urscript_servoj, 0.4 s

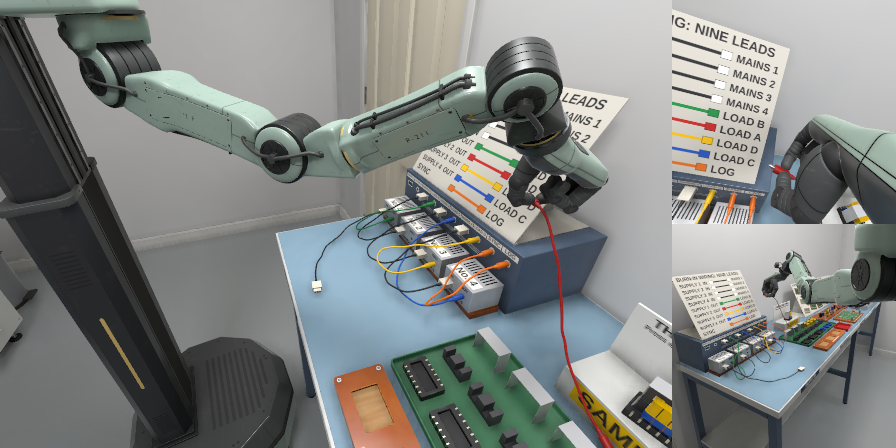R joints 51 69 47 30 -88 -16, 681 -522 270, 12 28 -95, 92 -38 0, 0, tips 23 42 128, 25 66 130, 8 54 75, -13 52 66. Torso joints 610. Base. Camera 188 -832 547, 32 78 -53, 91 -40 -4
servoj([0.8854, 1.2082, 0.8200, 0.5200, -1.5302, -0.2757])
rq_move(255)
set_thumb([0.023, 0.042, 0.128])
set_index([0.025, 0.066, 0.130])
set_middle([0.008, 0.054, 0.075])
set_ring([-0.013, 0.052, 0.066])
set_torso([0.610])
set_base([0.000, 0.000, 0.0000])

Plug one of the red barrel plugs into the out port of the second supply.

servoj([0.8857, 1.1994, 0.8233, 0.5198, -1.5255, -0.2789])
set_thumb([0.024, 0.052, 0.123])
set_index([0.027, 0.056, 0.125])
set_middle([0.008, 0.054, 0.074])
set_torso([0.657])
set_base([0.000, 0.000, -0.0002])
